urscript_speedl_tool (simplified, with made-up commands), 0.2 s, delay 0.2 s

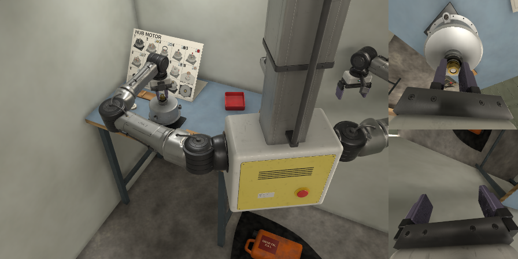R 622 900 1119, 0 100 0, -100 0 -8, 94. L -187 952 1221, 0 100 0, 98 0 22, 27. Base. Camera 1922, -3 69 72, 100 4 0

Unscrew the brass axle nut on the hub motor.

right: speedl(in_tool([0.000, 0.000, 0.000, 0.00, 0.00, 0.00]), a=5)
right: rq_move(0)
left: speedl(in_tool([0.000, 0.000, 0.000, 0.00, 0.00, 0.01]), a=5)
left: rq_move(255)
set_base([0.000, 0.000, 0.00])
